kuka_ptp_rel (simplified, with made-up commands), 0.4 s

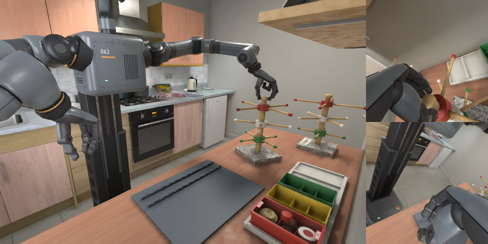R joints 11 83 -22 101 -62 86 79, 387 -299 258, 0 0 -100, -40 91 0, 22, tips 17 28 123, 25 67 125, 6 66 125, -13 40 66. L joints 56 99 -64 86 -96 48 -150, 586 489 322, -1 3 -100, -94 -35 0, 31, tips 16 -23 124, 26 -70 125, 6 -71 125, -13 -42 56. Torso joints 833. Base. Camera 873 -457 474, -62 72 -30, 76 65 0

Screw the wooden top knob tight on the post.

R: GRIP(21.9)
L: PTP_REL {A1 4.17, A2 -5.06, A3 0.79, A4 1.44, A5 -16.38, A6 17.40, A7 31.70}
L: GRIP(43.4)
L: SET_thumb({thumb_x 0.5, thumb_y 3.2, thumb_z 0.0})
L: SET_index({index_x 0.6, index_y -3.7, index_z 0.1})
L: SET_middle({middle_x 0.0, middle_y -4.2, middle_z 0.0})
L: SET_ring({ring_x 0.2, ring_y 1.6, ring_z 7.9})
